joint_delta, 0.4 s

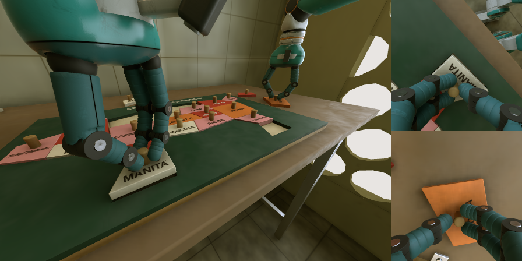R joints 105 50 -85 47 -79 84 -40, 660 -285 27, -1 0 -100, -51 -86 1, 9, tips 0 -14 145, 12 12 147, -12 12 146. L joints 105 51 -75 135 91 -85 91, 309 61 43, 0 -2 -100, -96 30 -1, 2, tips 0 10 146, 12 -8 146, -12 -9 147. Torso joints 424. Base. Head 0 28. Camera 193 0 131, 88 0 -47, 0 -100 0

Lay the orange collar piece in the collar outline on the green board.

R499500500500500498500491t500503500i500496500m500497500 L490495491497483504500498t500496499i500502499m500503499 B500500500
